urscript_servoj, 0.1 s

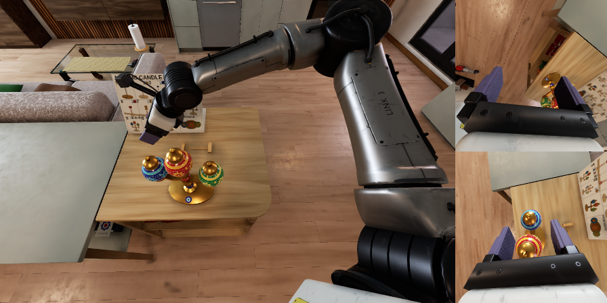R joints 115 38 -116 106 94 -35 -161, 582 -95 392, 42 51 -75, 76 -65 0, 66. L joints 116 64 -96 119 108 -99 124, 420 310 445, 0 0 -100, 93 -36 0, 94. Torso joints 398. Base. Camera 212 -46 754, 40 -36 -84, -66 -75 0
servoj([2.0058, 0.6704, -2.0297, 1.8469, 1.6398, -0.6144, -2.8169]) # right
rq_move(77) # right
servoj([2.0183, 1.1170, -1.6828, 2.0732, 1.8827, -1.7296, 2.1710]) # left
rq_move(0) # left
set_torso([0.398])
set_base([0.000, 0.000, 0.0000])

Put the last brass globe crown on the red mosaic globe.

servoj([1.9875, 0.6129, -2.0123, 1.7336, 1.7243, -0.6229, -2.9069]) # right
rq_move(66) # right
set_base([0.000, 0.000, -0.0001])
